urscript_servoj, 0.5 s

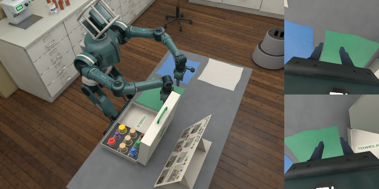R joints 87 15 -87 55 -92 90 42, 595 -112 87, -1 1 -100, -3 -100 -1, 53. L joints 94 13 -101 54 -81 84 39, 598 103 92, 0 0 -100, -2 -100 0, 53. Torso joints 332. Base. Camera 1033 -1070 1343, -37 56 -74, 88 48 -8
servoj([1.5266, 0.2656, -1.5249, 0.9630, -1.6120, 1.5742, 0.7244]) # right
rq_move(133) # right
servoj([1.6418, 0.2280, -1.7575, 0.9375, -1.4101, 1.4737, 0.6767]) # left
rq_move(132) # left
set_torso([0.332])
set_base([0.000, 0.000, 0.0000])

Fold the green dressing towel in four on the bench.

servoj([1.4501, 0.1461, -1.5478, 0.6964, -1.6390, 1.4835, 0.5883]) # right
servoj([1.5298, 0.0923, -1.7705, 0.6488, -1.4310, 1.4131, 0.5303]) # left
set_base([0.000, 0.000, -0.0001])
